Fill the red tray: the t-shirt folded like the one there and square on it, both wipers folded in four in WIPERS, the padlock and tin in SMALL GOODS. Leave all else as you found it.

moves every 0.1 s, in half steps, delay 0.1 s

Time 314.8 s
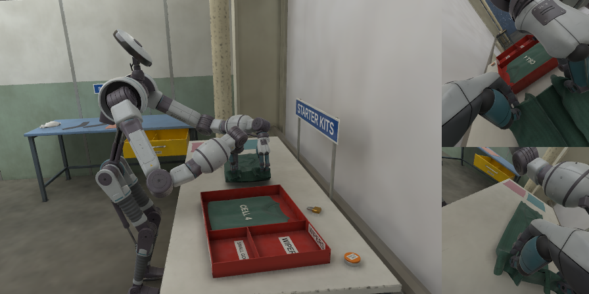C517 R512656656500600498501502600000t524551651i530571654m506571654e425643581 L553657661501600495490505599000t524448650i530427654m506430653e470617762

R498448544 L498448544496500502500
R498450548498500500500t501521491 L498450546i500517494m501506497
R500450550498500500500 L498450550498500500500
R500454552496498500500e545482524 L498454552498500500500t501482492
R497454556e548468508 L497456556496500500500
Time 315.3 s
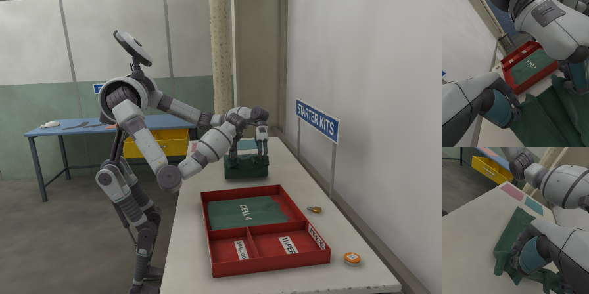C517 R511644667500600495501505600000t524550651i531571654m506570654e435641588 L552645671501600493490508599000t524448650i530427654m506431653e470614773

R497456560498500500500e547470512 L497460556
R497460560 L497462558498500502500t500481492
R497464562498500500500 L497464562498502502500
R499466564498500500500e547474530 L499466564
R499470566498500500500e549464520 L499470566498500500500m500507497
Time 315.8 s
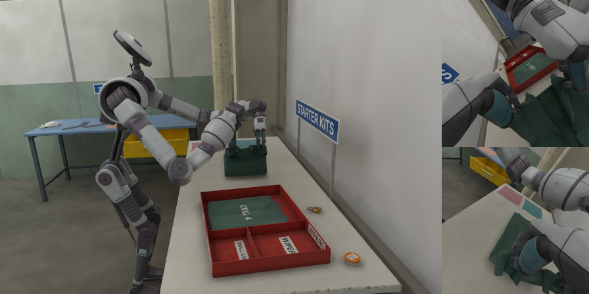C517 R511632684500600492501508600000t524550651i531571654m506570654e447635594 L551633688501599490491510599000t524448651i531427654m507431653e468611785

R499474566498500500500e545470528 L497474566496500500500
R495480568498500500500e538484546 L497480566
R495480570498500500500e533490556 L497480568498500502500i499517494
R497484568498500500500e531492558 L497484570498500502500
R497488570498500500500 L497488570498500500500
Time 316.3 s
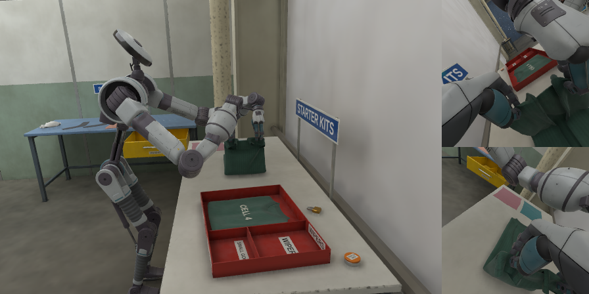C517 R510625702500599489501511599000t524550651i531571654m506570654e459628604 L550626706501599487491513599000t524448651i531427654m506431653e464610797

R497492570498500500500 L497494570498500500500
R497494570498500500500 L499496570498500500500
R497498570496500500500 L497500568496500502500t501480492
R499504570 L497504568i499517493e476496541
R497508568498500500500 L497508568498500500500
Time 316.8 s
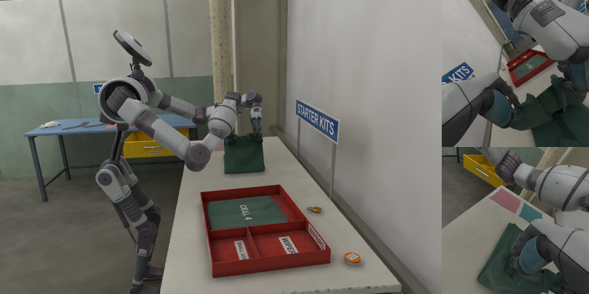C517 R509624721499599486501514599000t524550651i531571654m506570654e466626619 L550625724501599484491516598000t524448651i531427654m506432653e458609807

R497510568498500498500e520482539 L499510568498500500500i498518493
R497512566498500498500e527470527 L497514566t500480491
R497516564498500498500e529462519 L497516564498500500500i499518493m500506498
R497522562498500500500e525466521 L497524562498500500500
R497524560498500500500t501522491e516478533 L499526560498500500500
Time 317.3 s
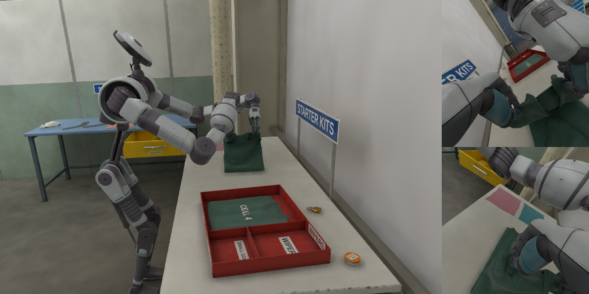C517 R508627737500599483501517599000t524550651i531571654m506570654e472621629 L549628740502598482491518598000t524448651i529427654m506432653e451609816

R497530558 L499528558498500500500t501479491m500506497
R495534556498500500500 L497532556498500500500
R497534554m500492497 L498536552498500500500
R498536552498500500500 L498538552498500500500
R498542548498500500500 L498540548498500500500
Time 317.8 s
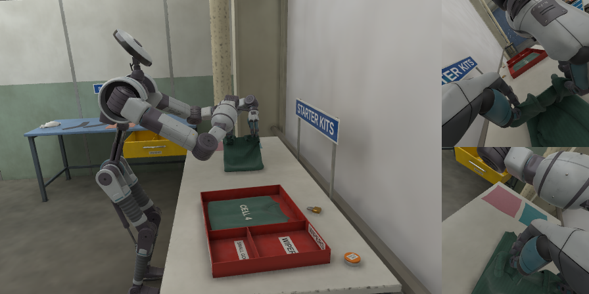C517 R508636753499598480501520598000t524550651i531571654m506570654e474618640 L548637757502598480491520597000t524448651i530427654m506433653e445611822

R498544546498498498500i498482493 L498542544498500500500
R498546542498498498500 L498546540498500500500
R498546538498500500500 L498548538498500500500
R496548534498500500500t501523491 L498550536498500500500
R498550532498500498500 L500550532498500500500
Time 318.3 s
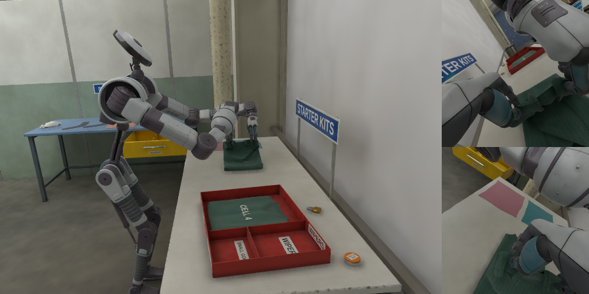C517 R507648765499597478500522597000t523550651i530570655m506569654e473621650 L548649768502597477491523597000t524448651i530427654m506433653e441615824

R499552528498500498500m500492496 L499552528498500500500
R497554524498500500500i500481492 L499554524498500500500
R499556520496500500500 L499554522e492510500
R499552516i499481492 L499552516498500500500e494510498
R500532510t501523490 L500534510e496508498
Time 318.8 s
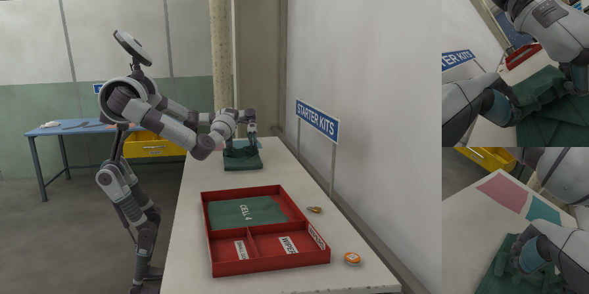C517 R507661771499597475500525597000t524550652i531570655m505569654e470624657 L547662774502597475491525596000t524448651i530427654m506433653e439618823

R500510502m501493497 L500512502e498504498
Le498500500
hold
hold
hold
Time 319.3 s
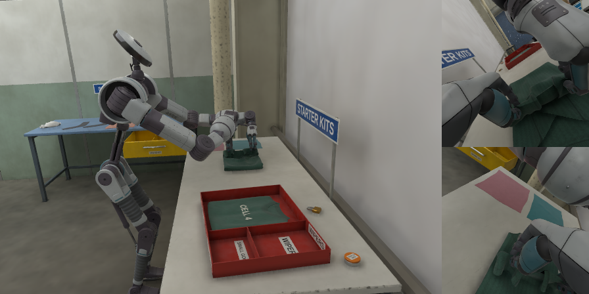C517 R507665772500597475500525597000t523551652i529570654m506568653e469625658 L547666775502597475491525596000t524448651i530427654m506433653e438619822

L502500500
L502500500
hold
R500500500498500500500
hold
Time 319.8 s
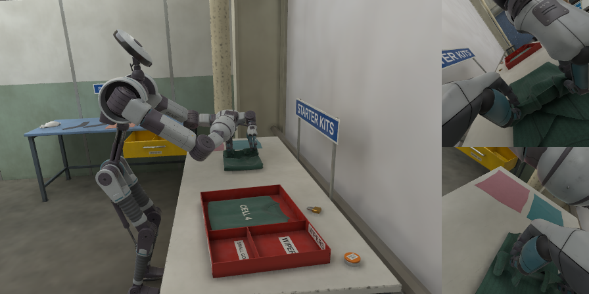C517 R507665772500597475500525597000t523551652i529570654m506568653e469625658 L547666775502597475491525596000t524448651i530427654m506433653e439619822

hold
R500506500 L500504500
R500512500 L500510502
R500520502 L500518502
R500522504 L500524504
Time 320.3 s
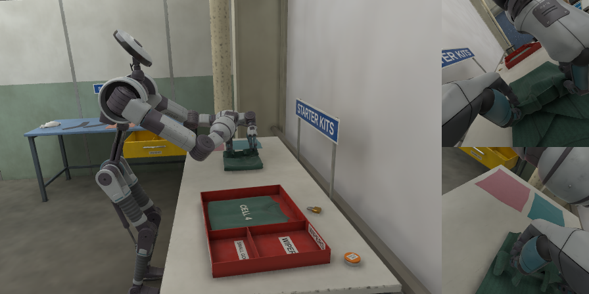C517 R507666772500596474501526596000t523551652i529570654m506568653e469625659 L547667775502597475491525596000t524448651i530427654m506433653e438619822

R500520504 L500522504
R500514502 L500514502
R500508500 L500506500
hold
R500500500
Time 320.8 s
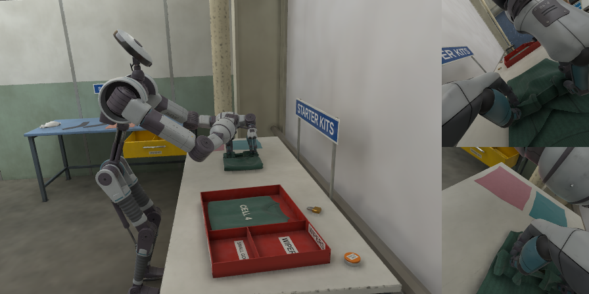C517 R507670772500596474500526596000t523551652i529570654m506568653e468627659 L547672776502597475491525596000t524448651i530427654m506433653e438621821

hold
L500500502
hold
R500500502504500500500t501517493i500486494m501497498 L500500502502500500500t500485494i499514495m501502499
R500502504506500500500t500500498i500499498m500507500 L500500504504500500500t498502499i499502498m500493501
R500502504508500500500t499484501i500512500m500515501 L500500506508500500500t497518502i500491500m500485502
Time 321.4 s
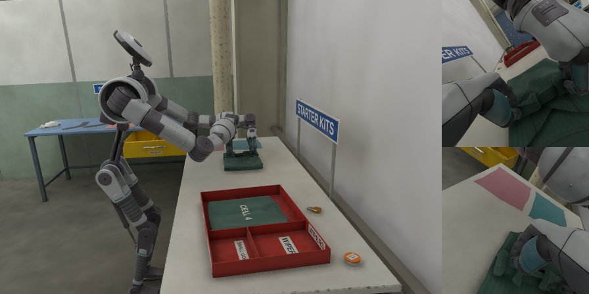C517 R507670773500597475500525597000t523551652i530570654m506568653e467627659 L547672776502597476491524597000t524448651i530427654m506433653e438621821

R500500506508500500500t498480501i500515500m500515501 L500500506510500500500t497522502i500488500m500485501
R500502506508500500500t499479502i500515501m500512501 L500500504508500500500t498521502i500487501m500487501
R500502506510500500500t499490501i500507500 L500502504508500500500t500509501i500494501m500494501
R500502504510500498500t500497500i500501500 L500504506508500500500m500498500
R500502504508500498500t500501500 L500502506508500500500
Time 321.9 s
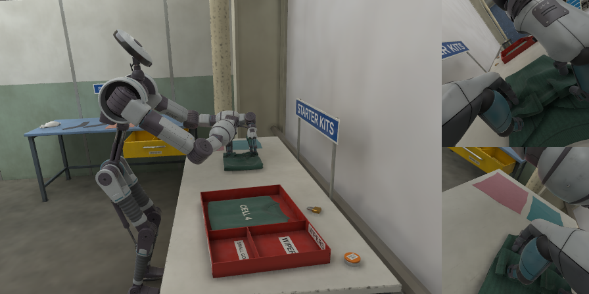C517 R507671775500599483500517599037t521529653i530586654m506585654e466630657 L547672778502599483491517598036t521470653i530414655m506415655e438619822

R500502506508500500500 L500500506510500502500
R498502506510500500500 L500500506510500502500
R500502506510500500500 L500502506508500500500
R500502506508500500500 L500502506508500500500
R499500512506500500500 L502500510508500500500
